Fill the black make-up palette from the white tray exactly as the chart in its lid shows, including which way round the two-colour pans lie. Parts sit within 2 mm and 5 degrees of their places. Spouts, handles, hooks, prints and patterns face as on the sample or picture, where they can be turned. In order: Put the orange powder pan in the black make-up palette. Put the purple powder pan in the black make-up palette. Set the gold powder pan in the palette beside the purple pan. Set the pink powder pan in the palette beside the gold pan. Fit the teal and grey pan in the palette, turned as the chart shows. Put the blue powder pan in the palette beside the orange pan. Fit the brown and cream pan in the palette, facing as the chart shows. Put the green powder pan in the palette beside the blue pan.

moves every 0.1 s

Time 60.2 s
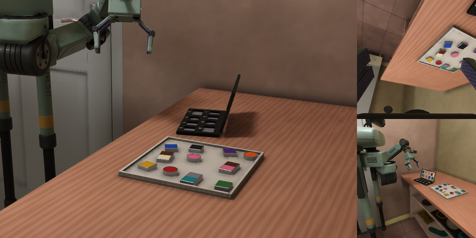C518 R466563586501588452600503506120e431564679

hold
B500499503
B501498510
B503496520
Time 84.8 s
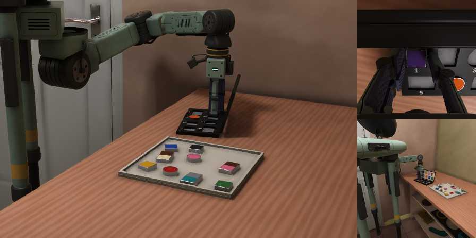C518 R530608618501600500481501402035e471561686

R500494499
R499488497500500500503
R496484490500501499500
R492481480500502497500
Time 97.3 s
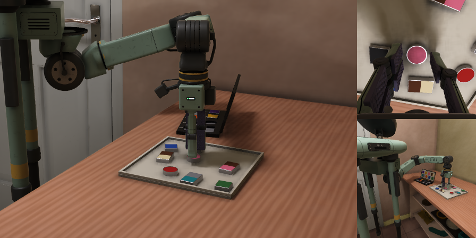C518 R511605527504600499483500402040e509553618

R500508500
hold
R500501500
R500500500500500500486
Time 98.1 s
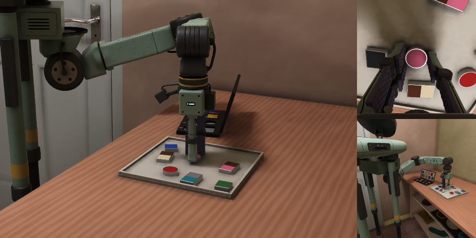C518 R511607527504600499483500402031e509554618

hold
R500500500500500500494
hold
hold
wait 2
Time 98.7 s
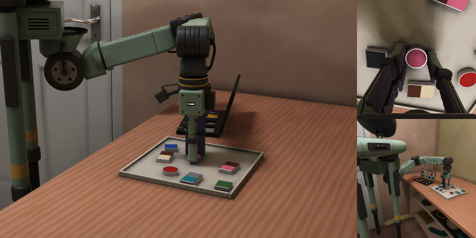C518 R511607527504600499483500402030e509554618

R500495500
R500489502
R501484509
R502482517
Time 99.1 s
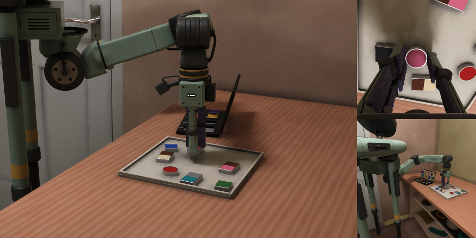C518 R511602530504600499483500402030e508552619

R504484529
R505487541
R505489548
R505492548
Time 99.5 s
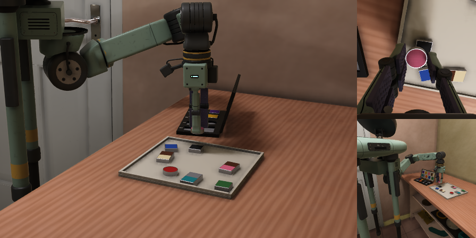C518 R514596548505600498483499402030e505550635

R506495549
R508497550
R509499550
R510501548
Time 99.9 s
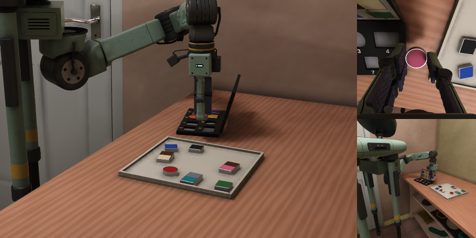C518 R517595570504600499483499402030e498553655

R512503549
R513504546500499500500e472497535
R512508540e473493528
R510511534
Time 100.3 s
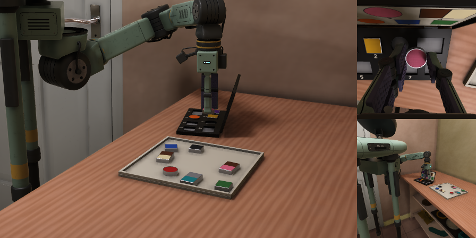C518 R523598589504600498483499401030e487554670

R508515524
R505516514
R502513506
R501509502
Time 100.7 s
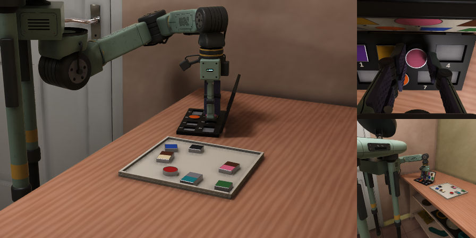C518 R525604595504600499483499401030e483559675

R500504500
hold
hold
R500500500
R500502500
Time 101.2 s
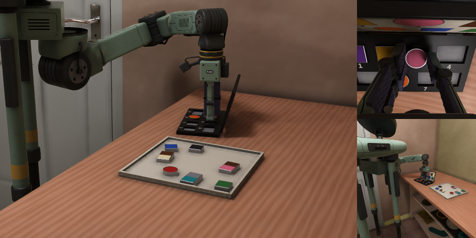C518 R525605595504600499483499401030e483559676

R500504500
R500505500
R500505500
R500505500
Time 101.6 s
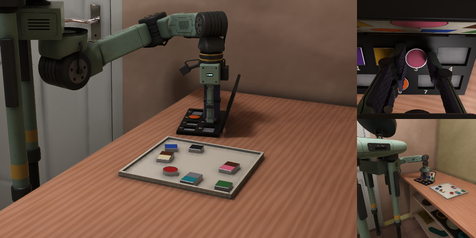C518 R525607595504600499483500401030e484560676

R500504500
hold
hold
R500501500500500500510
R500501500500500500506
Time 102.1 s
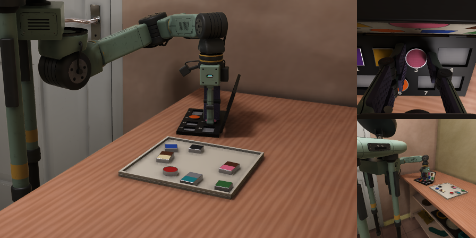C518 R525607595504600499483500401032e484560676

hold
hold
hold
hold
R500497500
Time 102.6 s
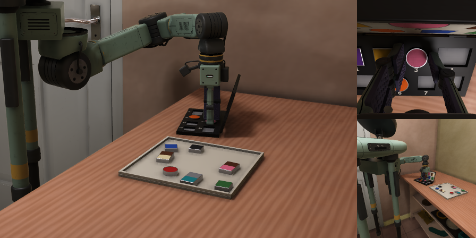C518 R525607595504600499484500401036e484560676

R500491499
R498484493500499499500
R495478484500495498500
R492475472498490495500
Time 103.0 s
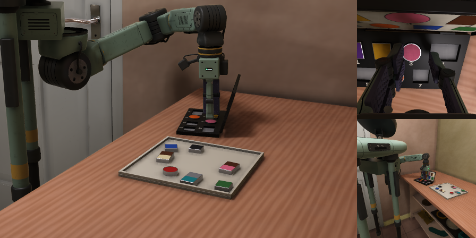C518 R524601591506600499487500401036e485556673

R491477460495486490500
R490481452491484486500
R491485450487483485500
R492488449483482486500e515502483
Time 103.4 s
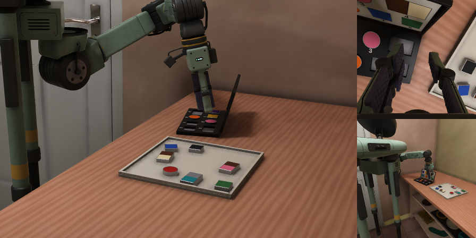C518 R520593574522597492506490401036e487547666

R494490449481482489500e519508481
R494493446481481495500
R493495446483481501500
R494497446486482507500e525502458
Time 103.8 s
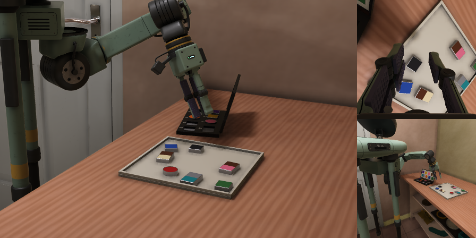C518 R516589548538589475534461415036e496546653

R494500446490481512500e530512448
R493503448496481516500e524504439
R492504448503481518500e516493432
R493505451508482518500e510492427
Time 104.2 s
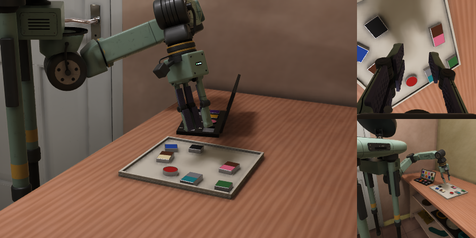C518 R513589525524595479566468431036e505547626

R493508452511482518500
R494512454511483515500
R494515459510485510500
R496517468507488506500
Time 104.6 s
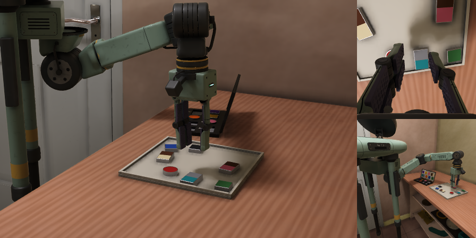C518 R510593507506600498584494446036e505548594

R497519479503492502500
R499518489501496500500
R500513496
R501507499
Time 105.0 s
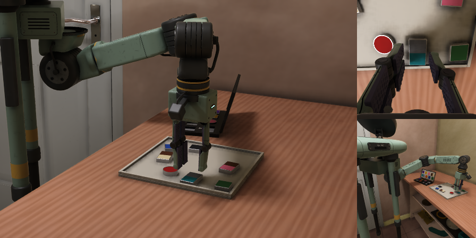C518 R509602499502600504590500455036e504551586

R501503500
R500501500
hold
hold
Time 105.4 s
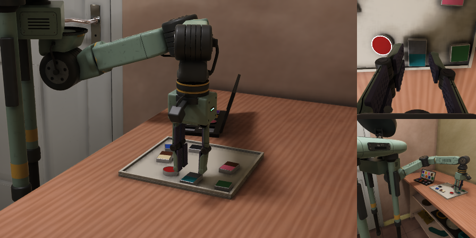C518 R509602499502600504589500455036e504551586

R501506500
R501511499500499500500
R500511500
R500508500
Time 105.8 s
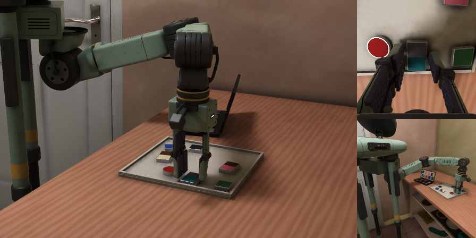C518 R509606498502600504590500456036e505553586

R500505500
hold
hold
R500500500500500500486
hold
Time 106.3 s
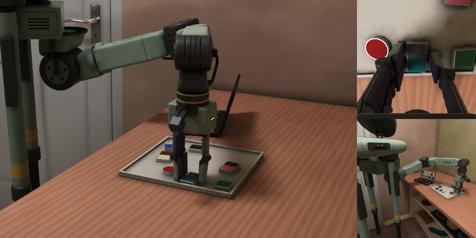C518 R509607498502600504590500456036e505554586

hold
hold
hold
hold
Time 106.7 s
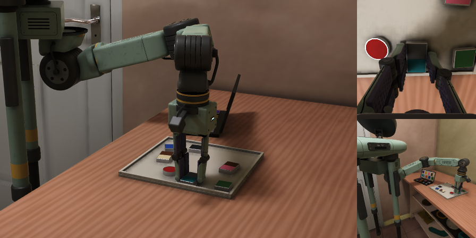C518 R509607498502600504590500456029e505554586

hold
R500500500500500500490
hold
hold
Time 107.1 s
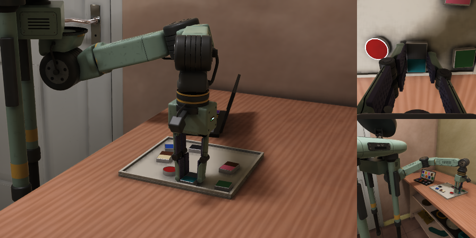C518 R509607498502600504590500456029e505554586

hold
hold
R500493500
R500486502500499500500
R500479510500493500500
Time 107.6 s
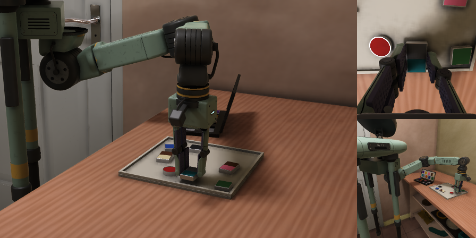C518 R509603499502600504591500458029e505552586

R501475521499485500500
R502476535499475499500
R503480547499466499500
R503486552499460500500e500488552
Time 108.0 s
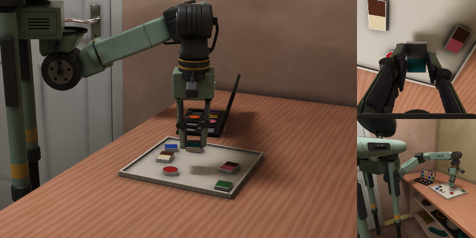C518 R510594516503600502600497499029e505544601

R504490554499457500500e501498553
R504494553499457500500e497498553
R503497553499455501500e494500552
R503499551499456501500e493504549
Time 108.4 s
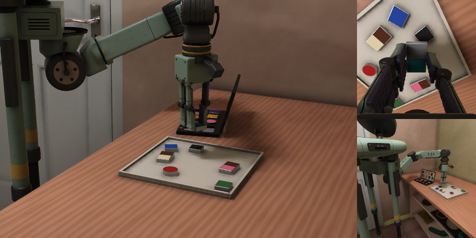C518 R512591539502600500579498562029e504543625

R503500550500456501500e488500548
R503500549500456501500e484499546
R503500548499456501500e485507545
R503501549499455501500e480504545
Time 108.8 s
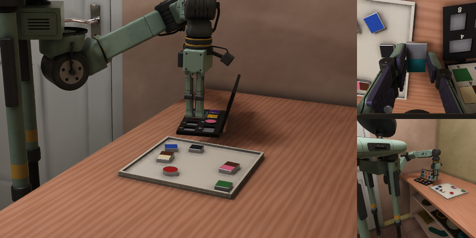C518 R513591561501600499522501597029e498545647

R502501548500457501500e473495543
R502501548500457501500e469493541
R502501550499456502500e472506541
R502502552499455502500e470510540
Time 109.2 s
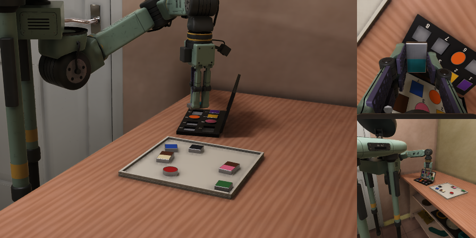C518 R515592583500600498457502590029e486545666

R503503554500455502500e464503537
R502504553500457502500e459497533
R502507553500459502500e458497529
R502513549500463502500e462501525
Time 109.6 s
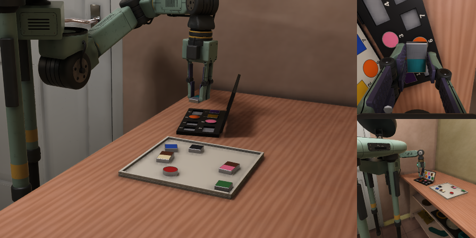C518 R516595607499600496411501546029e469545682

R502516541500470501500
R501519528501479501500
R501519517500486501500
R501516509500493500500
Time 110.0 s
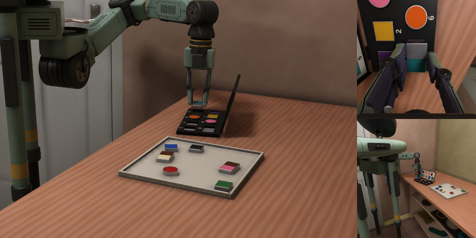C518 R517602617498600496402499519029e459547688

R500510503500498500500
R500505500
hold
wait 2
R500501499
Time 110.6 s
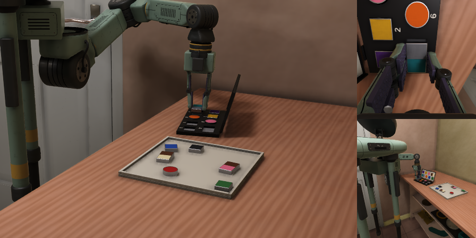C518 R517605618498600496401499517029e458548689

R500503499500501499500
R500505499500502499500
R500505500
R500504500
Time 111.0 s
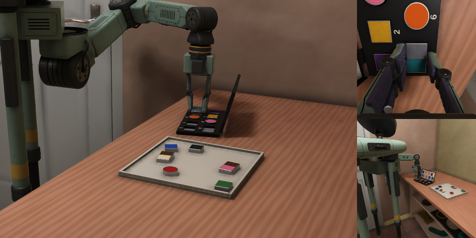C518 R517607618499600496402500519029e458549689

R500503500
R500502500
hold
hold
R500500500500500500510
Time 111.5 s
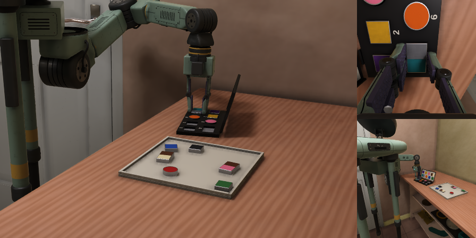C518 R517607618499600496402500519029e458549689

R500500500500500500506
hold
hold
hold
hold
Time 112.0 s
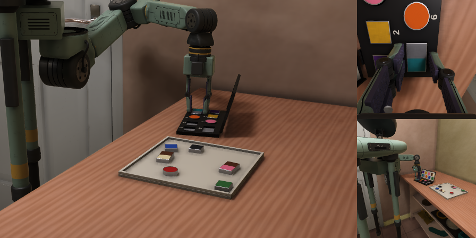C518 R517607618499600496402500519035e458549689

R500497500
R500490499
R499482494501505499503
R497475486501515497500
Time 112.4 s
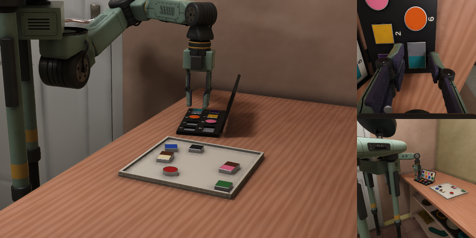C518 R516602616500600496403501525038e459547688

R495473478502524493500
R494476473503530489500e509497494
R494480469504533486500e511500495
R494486469504532485500
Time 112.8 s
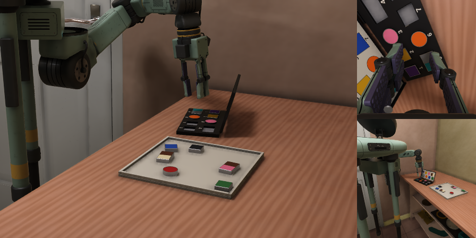C518 R514591604517598498426515566038e462545685

R494490468504533484500
R494493469505533485500
R494494469506533487500
R494494468506534488500
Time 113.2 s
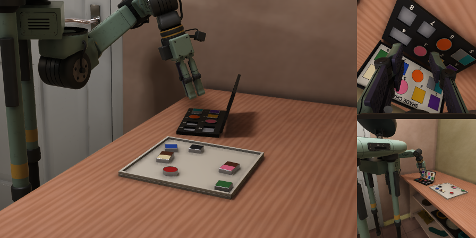C518 R511588590536593492472519594038e468545682

R493496468507535491500
R493497467509535494500
R493498467510534496500e528503480
R492499467511535498500
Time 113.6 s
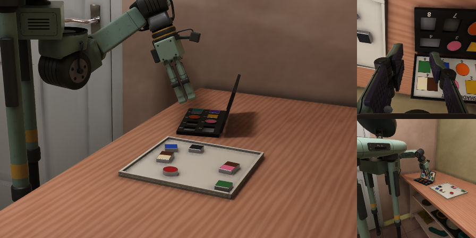C518 R507587575538591485525506597038e478546675

R492500468511535502500
R492501468512535505500
R492503468513534507500
R492504469513533508500
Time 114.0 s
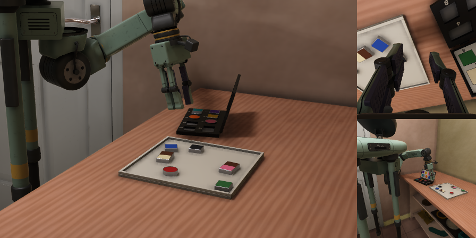C518 R503588561522597487570493571038e491545660

R492506469513532509500
R491510469513533510500e529507450
R492514470512532510500
R493517474509528508500
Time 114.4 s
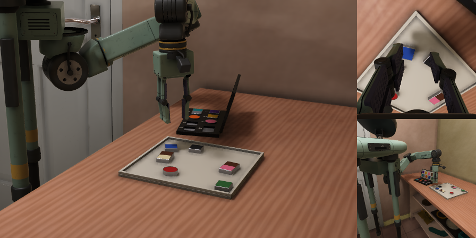C518 R500593548504600500596496528038e502548639

R495519480506524506500
R497521487503518503500
R498519492501512501500
R499513497
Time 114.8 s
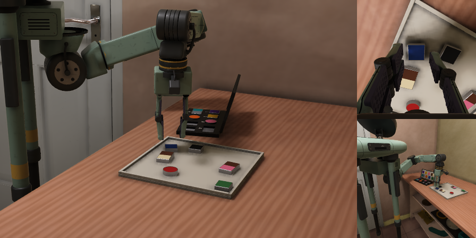C518 R498601543500600504600500504038e507553629

R500507499
hold
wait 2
R500501501
R500504500499499500500
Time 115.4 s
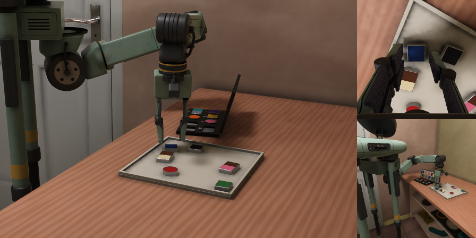C518 R498602543500600504600499504038e507554629

R500506500
R500505500498499500500
R500505500
R500506500499499500500
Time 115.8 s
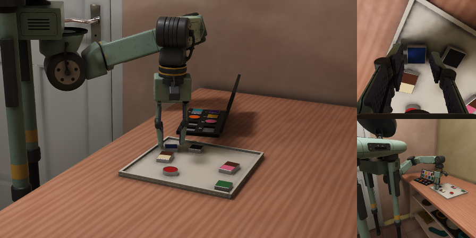C518 R498604543500600502600500506038e507555631

R500506500
R500505500
R500504500
hold
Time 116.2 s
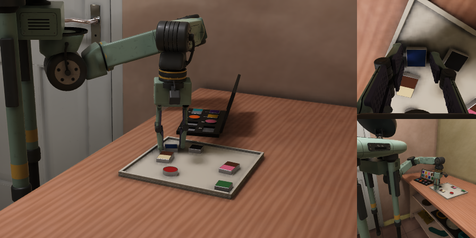C518 R498607543500600502600500506038e508557631

hold
R500500500500500500486
hold
hold
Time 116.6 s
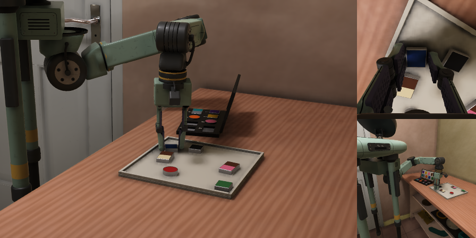C518 R498607543500600502600500506030e508557631

hold
hold
hold
R500500500500500500492
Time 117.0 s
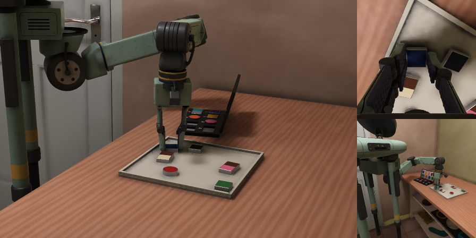C518 R498607543500600502600500506029e508557631

hold
hold
hold
hold
R500494501
